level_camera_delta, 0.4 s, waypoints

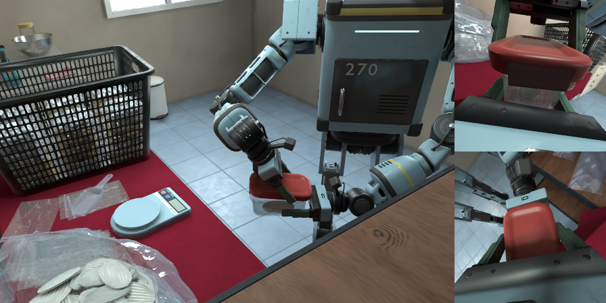R 140 609 856, 55 83 6, -5 11 -99, 97. L 131 673 860, -100 0 4, 4 0 100, 76. Camera 782, -2 50 87, 100 5 0

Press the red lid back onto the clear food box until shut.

R495510507496500500490 L500500500500500500490
